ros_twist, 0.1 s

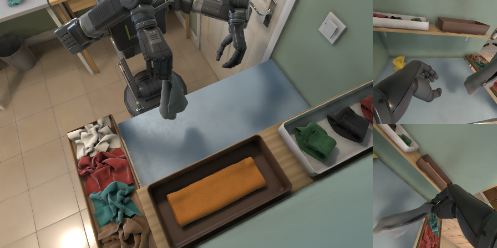R 591 -60 455, 24 -13 -96, 97 4 24, 0, tips 16 43 125, 24 53 127, 2 49 126, -12 46 122, -28 49 109. L 545 190 316, 10 -67 -74, -99 -14 -2, 26, tips 15 -27 124, 21 -67 125, 4 -67 125, -12 -68 122, -27 -70 109. Base. Camera 1006 -176 1043, -36 16 -92, 45 89 -3

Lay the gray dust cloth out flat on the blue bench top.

right_twist: {linear: {x: 0.000, y: 0.000, z: 0.000}, angular: {x: 0.00, y: 0.00, z: 0.00}}
right_gripper: {position: 0.000}
right_thumb: {thumb_x: 0.000, thumb_y: 0.000, thumb_z: 0.000}
right_index: {index_x: 0.000, index_y: 0.000, index_z: 0.000}
right_middle: {middle_x: 0.000, middle_y: 0.000, middle_z: 0.000}
right_ring: {ring_x: 0.000, ring_y: 0.000, ring_z: 0.000}
right_little: {little_x: 0.000, little_y: 0.000, little_z: 0.000}
left_twist: {linear: {x: -0.021, y: -0.132, z: -0.009}, angular: {x: -0.30, y: -0.01, z: -0.01}}
left_gripper: {position: 0.026}
left_thumb: {thumb_x: 0.000, thumb_y: 0.000, thumb_z: 0.000}
left_index: {index_x: 0.000, index_y: 0.000, index_z: 0.000}
left_middle: {middle_x: 0.000, middle_y: 0.000, middle_z: 0.000}
left_ring: {ring_x: 0.000, ring_y: 0.000, ring_z: 0.000}
left_little: {little_x: 0.000, little_y: 0.000, little_z: 0.000}
cmd_vel: {linear: {x: 0.000, y: 0.000}, angular: {z: 0.00}}
